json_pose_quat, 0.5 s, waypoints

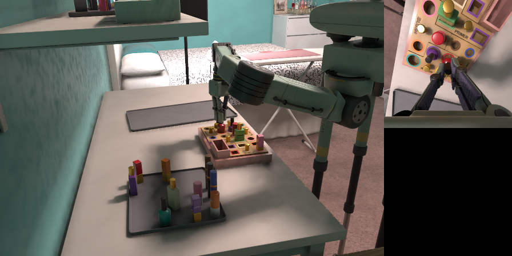R 422 -372 901, 1 0 -100, 99 10 1, 12. Base. Camera 1073 562 1344, -45 -80 -39, -86 50 -4
{"arm": {"position": [0.422, -0.372, 0.901], "rotation": [0.006, 0.670, 0.743, 0.002], "gripper": 0.012}, "base": [0.000, 0.000, 0.000]}

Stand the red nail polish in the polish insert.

{"arm": {"position": [0.422, -0.372, 0.888], "rotation": [0.001, 0.672, 0.741, -0.001], "gripper": 0.007}}
